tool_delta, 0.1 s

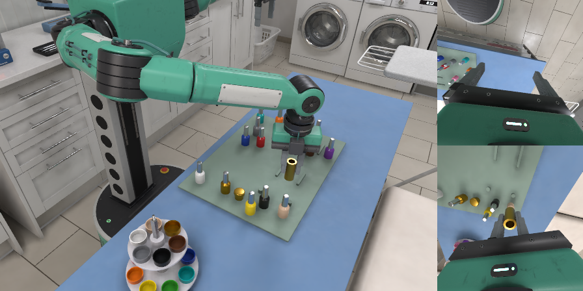R 187 564 637, 1 100 -1, 99 -1 -15, 24. L 182 411 1347, 1 100 0, 52 0 85, 110. Base. Camera 721, 0 61 79, 100 -1 0

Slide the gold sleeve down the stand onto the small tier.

R471468470501500496476 L500500500 B500500500
